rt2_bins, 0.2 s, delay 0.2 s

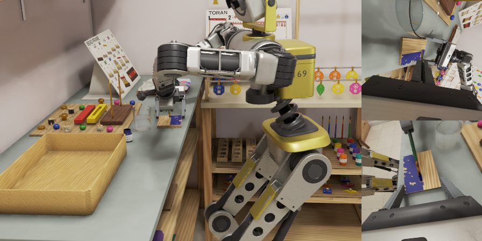R 300 -301 17, 13 73 -67, 98 -18 0, 89. L 319 -193 89, -14 -77 -63, -11 -62 78, 5. Base. Camera 506 1539 591, -13 -94 -31, -99 14 -4

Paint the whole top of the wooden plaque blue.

0 128 128 128 128 128 128 72 129 135 128 128 128 128 255 128 128 128
